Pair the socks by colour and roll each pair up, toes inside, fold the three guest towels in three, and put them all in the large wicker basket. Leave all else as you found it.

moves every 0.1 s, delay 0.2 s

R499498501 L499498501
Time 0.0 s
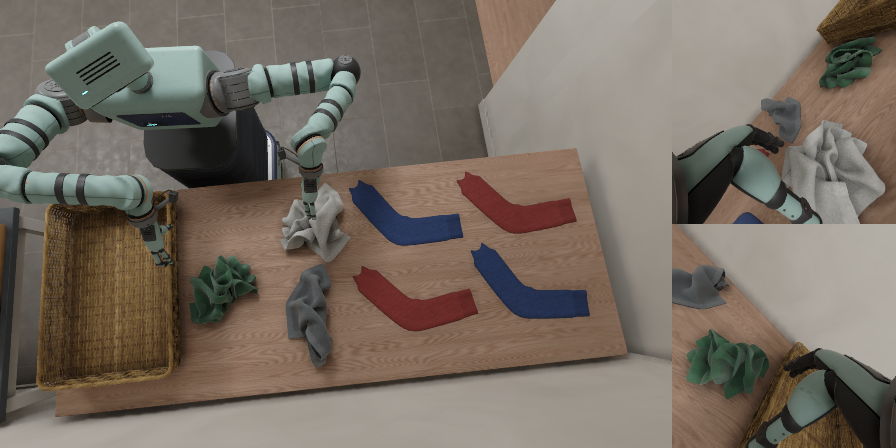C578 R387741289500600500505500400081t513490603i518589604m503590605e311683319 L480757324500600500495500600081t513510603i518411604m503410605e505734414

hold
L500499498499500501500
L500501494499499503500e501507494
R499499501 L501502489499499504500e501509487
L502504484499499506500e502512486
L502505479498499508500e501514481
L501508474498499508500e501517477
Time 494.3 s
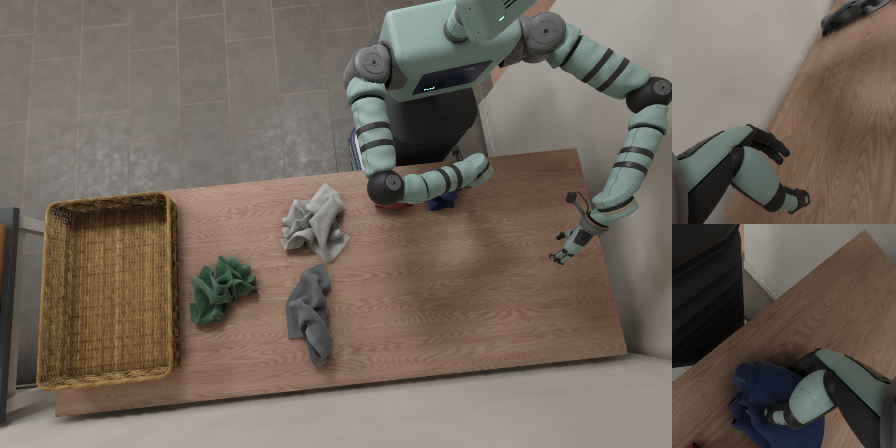C578 R587787344439579495579561507025t513521605i518558605m503559605e529714322 L657760291500600500537500593045t512490605i518432605m503432605e694708380

R500497501501500487500t500494500i500505500m500505500 L497498500499501499500
R501497501501500485500t500496500i500503500m500502500 L496498500t501500500
R501497501501500485500t500492500i500506500m500506500 L495498500500502500500
R501497501501500486500t500496500i500502500m500502500 L495498499t500499500i500501500
R501496501501500489500t500494500i500504500m500504500 L494498499500502500500
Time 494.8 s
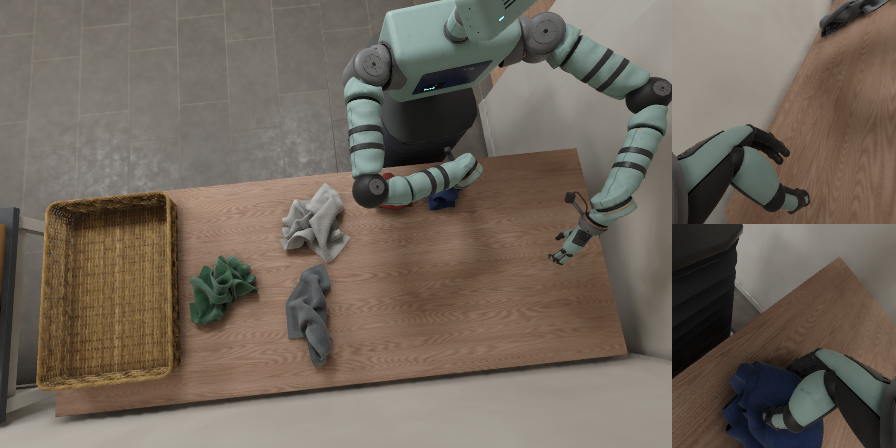C578 R588787344459591496591541508033t513516604i518562605m503562605e518719321 L656760290500600500539500592045t513490605i518432605m503432605e694708379

R500494501501500492500t500498500 L493498499500502500500t500499500m500501500
R500489501500500494500 L492498498499503500500
R501484501500500495500t500501500 L490498497499504500500i500501500
R501479501501500496500 L489498497499504500500
R500476501501500497500 L487498496499505500500t500499500
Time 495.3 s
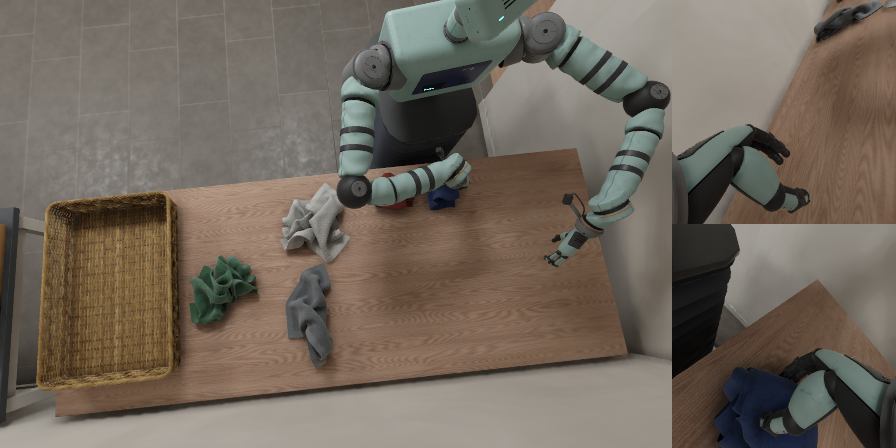C578 R590783344474596497596526508042t513512604i518566605m503566605e510720322 L652759289500600499544501590043t513489605i518433606m503433605e692709377

R499479500500501496500 L487498495499505501500
R497483499500502495500 L487499495499505501500i500501500
R496484496500505495500 L486499494499505500500t500499500m500501500
R494485492500508495500i500499500m500499500 L485498493499505500500e488502487
R492486489500510494500 L485498492499505501500e487502486
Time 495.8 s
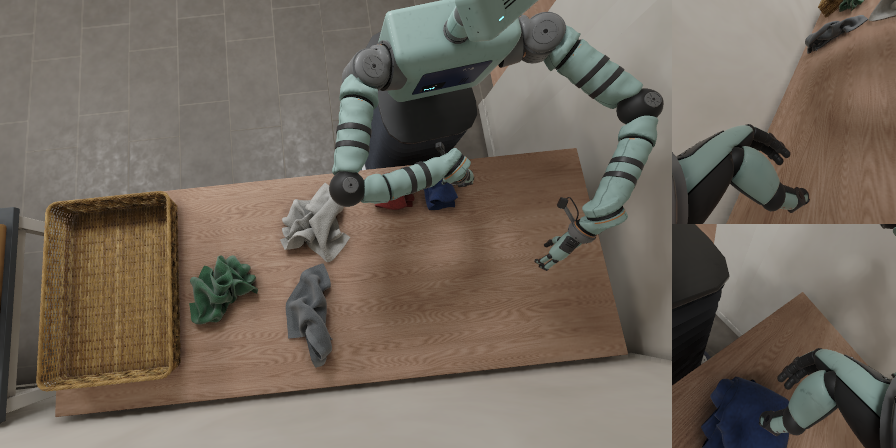C578 R590772343482598499598518504041t513513604i518566605m503566605e505715322 L645760285499600498552502585042t513488605i518434606m503433605e688711372

R491487487500513494500t500501500m500499500 L484499492499506501500i500501500
R491488486500515494500 L484499492499506500500t500499500
R491488484499516494500 L484498492499505500500
R492490484498516494500 L484499493499505501500m500501500
R493492484498517495500 L484499494499505500500i500501500
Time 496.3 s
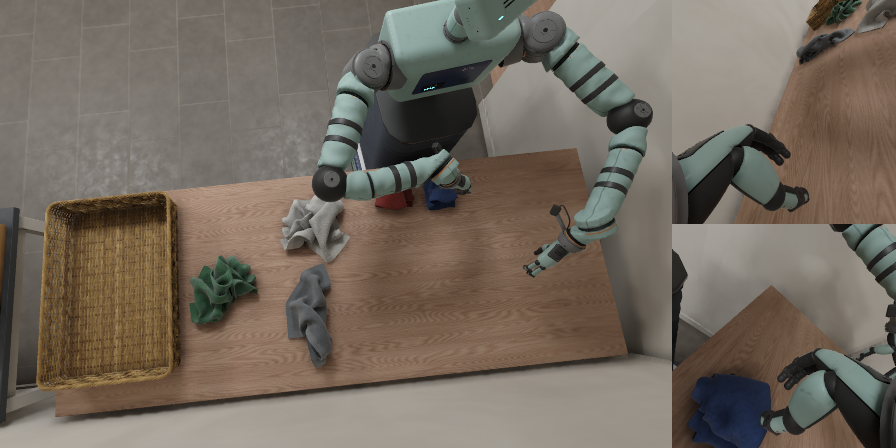C578 R586766335493600502598507479039t513513604i518565605m503565605e493713325 L637760280498600497561504579040t513487605i518435606m503434605e682713366

R495494486499516496500 L484499496499505500500t500499500
R497495487499515497500 L485499497499505501500
R499497488498514498500 L486499499499504501500
R500498490498514498500 L486499500499504500500m500501500
R500499491499514498500 L486499500500503500500
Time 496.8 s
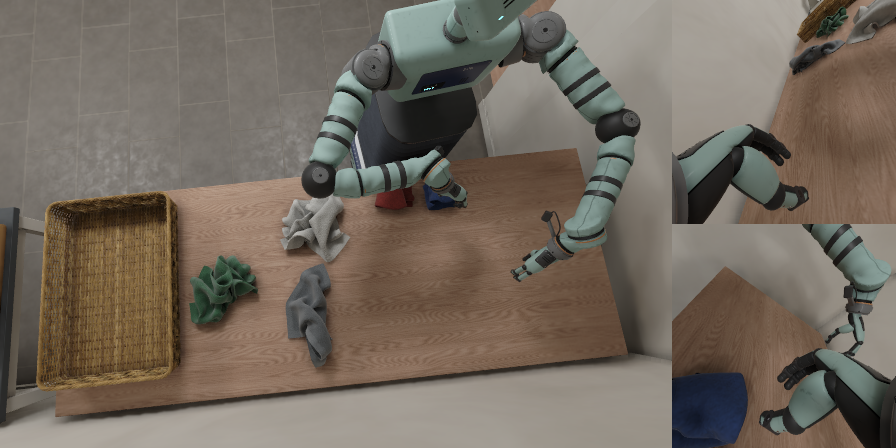C578 R584763326501600500587499451039t513513604i518565605m503565605e489713326 L629760277496600496568506573039t513486605i518435606m503435605e676715362

R500499490499513499500 L485499501500503500500
R501499490498513499500 L486499501499504500500
R501498491498514499500 L486499501499504500500
R502498491498514499500 L486499501500503501500
R502499491499514499500 L486498501500503501500
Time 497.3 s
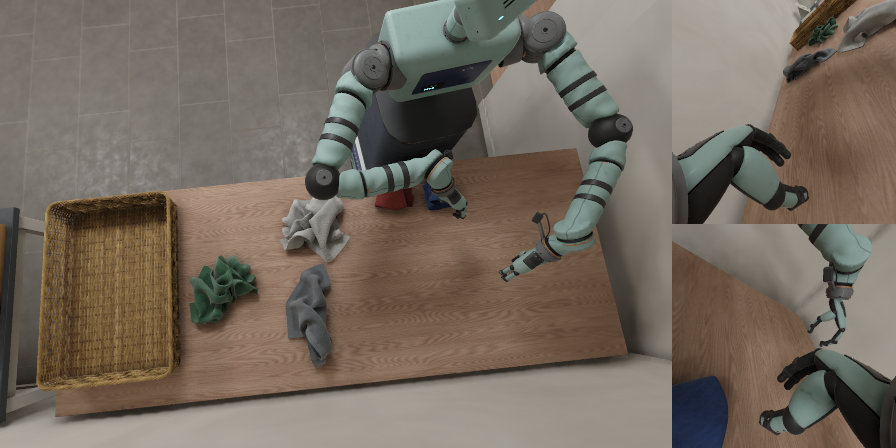C578 R584763320503600497571496430039t513513604i518565605m503565605e492714325 L621760276496600495573506568038t513486605i518435606m503436605e672716359

R502499491499514499500 L486499501500503500500
R503498492499513499500 L487499500499503500500
R504498492499513500500 L486499501
R504499492499514500500 L487499501500502500500t500499500
R504498494499511500500 L490498501500502500500
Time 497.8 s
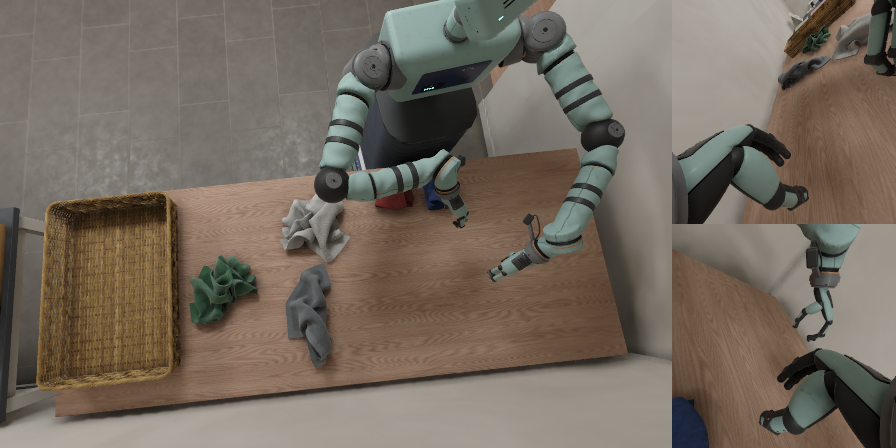C578 R586763314504600495550494414039t513513604i518565605m503565605e499714323 L613761276495600495577507564038t513486605i518435606m503436605e668717357

R503498496499508500500 L493498501
L496498501
hold
R500499501500500500500 L499498502
hold
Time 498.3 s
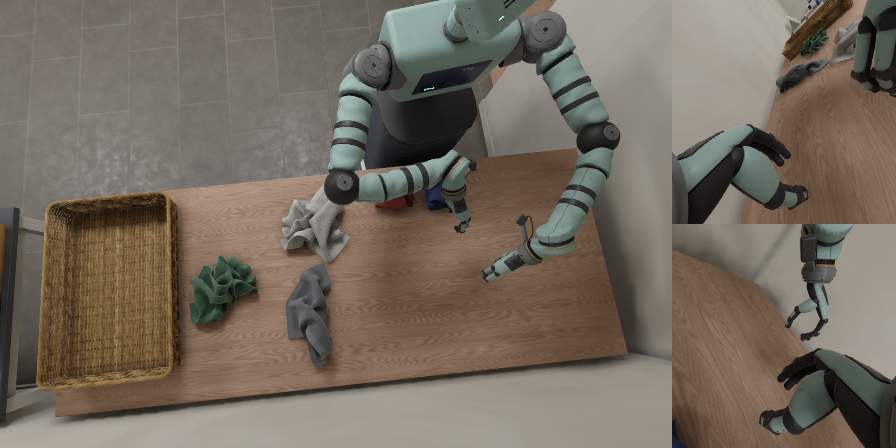C578 R587763312503600493539493408039t513513604i518565605m503565605e503713322 L610761276495600495578507563038t513486605i518435606m503436605e666717355

hold
B497495498
B492486495
L497498502500501500500 B487477492
B482468489
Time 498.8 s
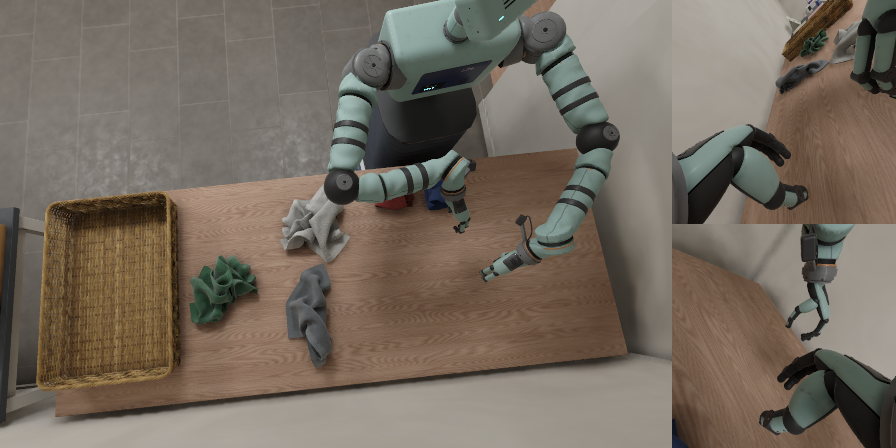C578 R585764313502600494538493408039t513513604i518565605m503565605e499713324 L607761276494600496578507562038t513486605i518435606m503436605e662717356

B478460487
B474454485
B471449482
L500498502 B469446481
B468444481
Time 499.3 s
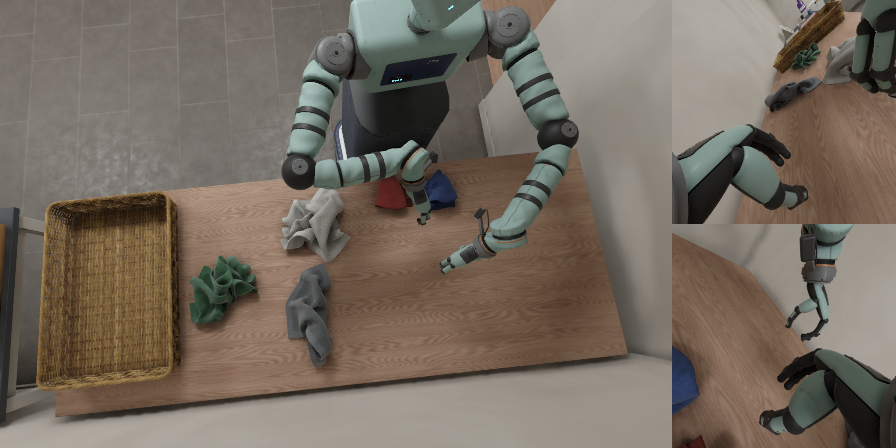C578 R552763320503600493533493406039t513513604i518565605m503565605e469713336 L572761282494600496582507557038t513486605i518435606m503436605e633717359

B468444481
B469446481
B471449482
B474454484
B477460486
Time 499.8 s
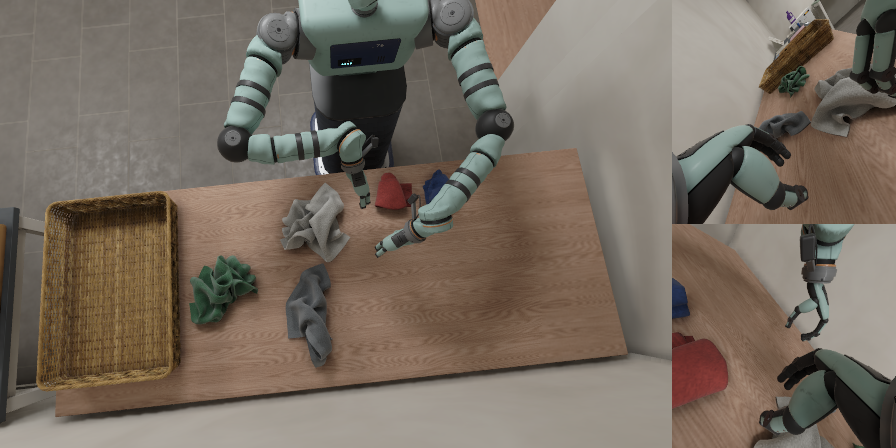C578 R510763333503600493526493404039t513513604i518565605m503565605e429713354 L528761294494600496586507551037t513486605i518435606m503436605e594717365

B482468489
B487476492
B492486495
B497495498
hold
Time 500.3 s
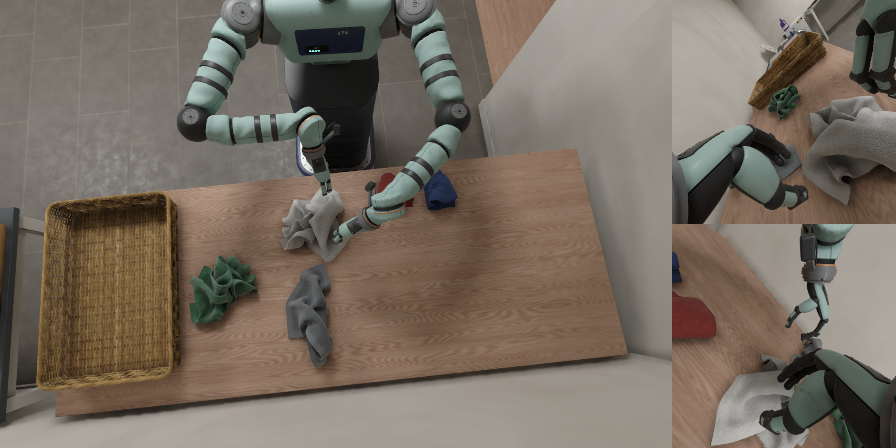C578 R489763340502600493522493403039t513513604i518565605m503565605e409713365 L505761301494600496588507548037t513486605i518435606m503436605e574717369

hold
hold
hold
hold
hold
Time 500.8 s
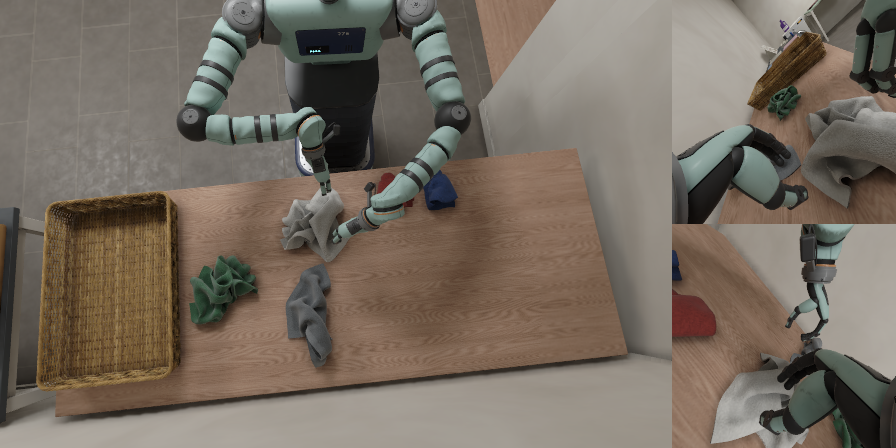C578 R490763340502600493523493403039t513513604i518565605m503565605e409713365 L506761301494600497588507548037t513486605i518435606m503436605e574717369

hold
R501500501 L501500501
R500505501500502500500 L499507501
R500512501501504500500 L496515500500500499500
R501520500502505501500 L495523499501500498500
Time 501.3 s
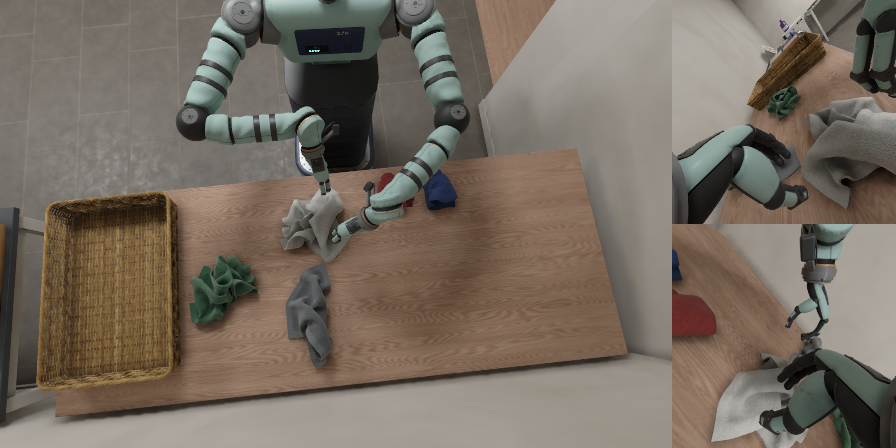C578 R489765340502600493521493403039t513513604i518565605m503565605e409714365 L505762301494600497588507548037t513486605i518435606m503436605e574718369

R501526500502506501500 L495529498501500498500
R500525500502506500500 L495529498501499498500
R500523501502505500500 L495526500
R501520502 L496521500
R500517501500501500500 L497518501
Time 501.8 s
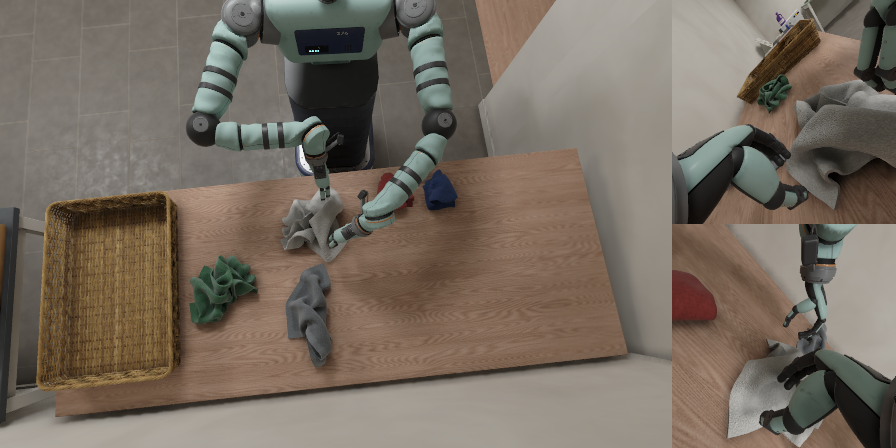C578 R490778340500600497511497401039t513513604i518565605m503565605e413722364 L503778299497600499588503548037t513486605i518435606m503436605e567726369

R500515501 L498516501
R500514501 L499514501
R500512500 L500512501
R500510501 L499510501
R500506501 L500506502
